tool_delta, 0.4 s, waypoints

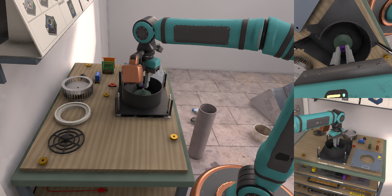R 17 454 772, 0 100 0, 89 0 -46, 16. Camera 560, 4 56 83, 100 -7 0

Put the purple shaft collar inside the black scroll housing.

R499500511500500500495
